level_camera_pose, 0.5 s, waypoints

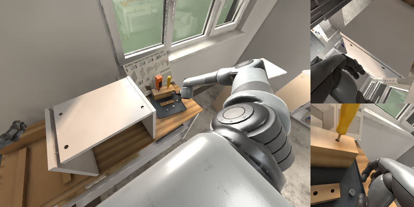R 203 723 583, -9 100 2, 30 1 95, 14, tips 17 25 108, 26 67 109, 6 44 75, -13 40 67. L -471 311 155, 18 7 98, -86 -48 19, 64, tips 17 -7 124, 27 -87 125, 6 -87 124, -16 -87 121. Base. Head -33 54. Camera 1518, 0 80 59, 100 0 0
R551681396491600502530501595014t500500500i500500500m500500500r500500500 L382578289518507598414452519064t500500500i500500500m500500500r500500500 B500500500 E500500

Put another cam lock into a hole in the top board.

R549688396491600502530501595012t500501500i500499500r500500499
